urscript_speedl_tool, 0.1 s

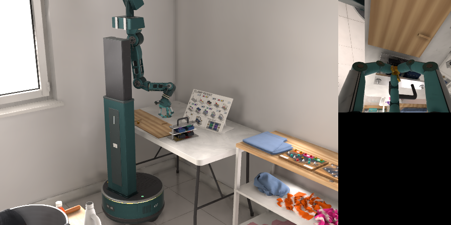R -17 1143 3258, 16 99 -5, 91 -13 38, 13, tips 0 -13 136, 14 8 136, -13 7 136. Base. Camera 1288, 0 32 95, 100 0 0

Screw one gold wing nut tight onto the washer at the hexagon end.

speedl(in_tool([-0.175, -0.012, 0.010, 0.34, 0.31, -0.02]), a=5)
rq_move(255)
set_thumb([0.000, 0.000, 0.000])
set_index([0.000, 0.000, 0.000])
set_middle([0.001, 0.009, -0.003])
set_base([0.000, 0.000, 0.00])
